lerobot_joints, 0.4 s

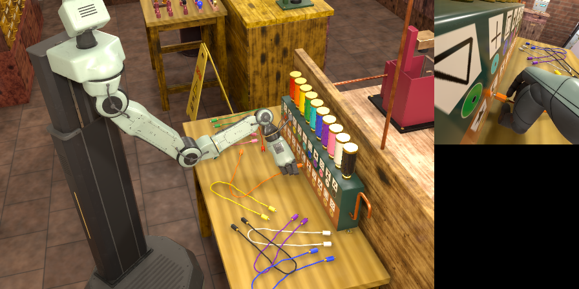R joints -60 31 76 -34 -92 105, 517 517 27, 19 37 -91, 73 -67 -12, 9, tips 22 37 129, 23 76 131, 8 52 89, -13 48 80. Torso joints 573. Base. Camera 1251 -811 1331, -52 60 -61, 78 62 -6
{"j1.pos": -59.8, "j2.pos": 31.3, "j3.pos": 75.7, "j4.pos": -34.3, "j5.pos": -92.4, "j6.pos": 105.5, "grip.pos": 7, "thumb_x.pos": 21.7, "thumb_y.pos": 36.6, "thumb_z.pos": 128.5, "index_x.pos": 23.5, "index_y.pos": 76.2, "index_z.pos": 130.6, "middle_x.pos": 8.1, "middle_y.pos": 52.4, "middle_z.pos": 88.8, "ring_x.pos": -13.1, "ring_y.pos": 48.1, "ring_z.pos": 79.5, "t1.pos": 572.9, "forward.pos": 0.0, "left.pos": 0.0, "turn_left.pos": 0.0}

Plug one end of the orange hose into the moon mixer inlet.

{"j1.pos": -59.9, "j2.pos": 30.8, "j3.pos": 76.6, "j4.pos": -34.3, "j5.pos": -92.7, "j6.pos": 105.4, "grip.pos": 5, "thumb_x.pos": 21.8, "thumb_y.pos": 37.7, "thumb_z.pos": 128.5, "index_x.pos": 23.4, "index_y.pos": 74.6, "index_z.pos": 130.6, "middle_x.pos": 8.1, "middle_y.pos": 52.3, "middle_z.pos": 89.6, "ring_x.pos": -13.1, "ring_y.pos": 48.7, "ring_z.pos": 79.2, "t1.pos": 572.9, "forward.pos": 0.0, "left.pos": 0.0, "turn_left.pos": 0.0}
